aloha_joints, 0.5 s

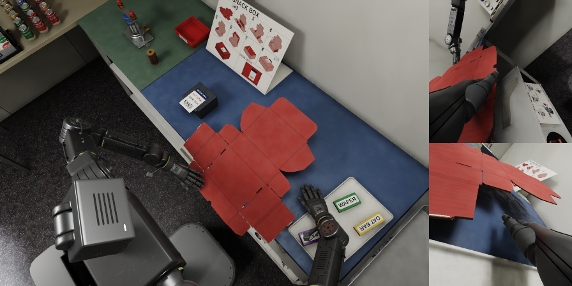R joints 57 51 -79 73 116 -38 -62, 566 -237 841, 7 13 -99, 51 85 15, 25, tips 46 87 62, 22 121 81, 4 129 86, -15 122 82, -34 103 71. L joints -1 73 -50 123 70 -19 -47, 299 199 799, 19 -9 -98, -25 96 -14, 24, tips 46 -87 62, 22 -119 84, 4 -129 85, -14 -122 81, -34 -103 71. Torso joints 765. Base. Camera 234 -277 1979, 20 40 -90, 75 -65 -12
[-0.016, 1.280, -0.876, 2.147, 1.218, -0.324, -0.822, 0.30, 0.046, -0.087, 0.062, 0.022, -0.119, 0.084, 0.004, -0.129, 0.085, -0.014, -0.122, 0.081, -0.034, -0.103, 0.071, 0.988, 0.882, -1.374, 1.274, 2.028, -0.672, -1.078, 0.31, 0.046, 0.087, 0.062, 0.022, 0.121, 0.081, 0.004, 0.129, 0.086, -0.015, 0.122, 0.082, -0.034, 0.103, 0.071, 0.765, 0.000, 0.000, 0.000]

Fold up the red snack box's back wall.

[-0.010, 1.272, -0.880, 2.137, 1.228, -0.326, -0.834, 0.28, 0.046, -0.087, 0.062, 0.022, -0.120, 0.082, 0.003, -0.128, 0.086, -0.015, -0.121, 0.083, -0.034, -0.103, 0.071, 1.018, 0.656, -1.434, 1.193, 1.966, -0.554, -0.987, 0.31, 0.047, 0.087, 0.063, 0.022, 0.121, 0.082, 0.004, 0.128, 0.087, -0.015, 0.122, 0.082, -0.034, 0.103, 0.071, 0.764, 0.000, 0.000, 0.000]
